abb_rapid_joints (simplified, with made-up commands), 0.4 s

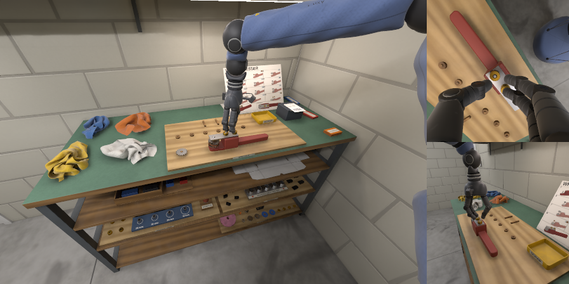R joints 125 32 -118 103 -75 25 8, 765 -174 120, 1 0 -100, -86 51 -1, 22, tips 0 -23 176, 15 22 178, -15 21 178. Torso joints 521. Camera 143 -15 511, 79 -9 -60, -12 -99 0
MoveAbsJ [124.6,31.9,-118.0,103.2,-75.2,25.4,8.4], v10, fine, tool0;
g_MoveTo 21.9;
Set_thumb [0.0,-23.0,176.4];
Set_index [15.2,21.7,177.8];
Set_middle [-15.2,21.1,178.2];
Set_torso [521.3];

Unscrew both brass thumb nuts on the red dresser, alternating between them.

MoveAbsJ [122.3,33.7,-114.6,103.0,-78.7,23.8,52.8], v40, fine, tool0;
g_MoveTo 22.2;
Set_thumb [0.0,-22.5,176.7];
Set_index [15.2,21.6,178.6];
Set_middle [-15.2,21.5,178.4];
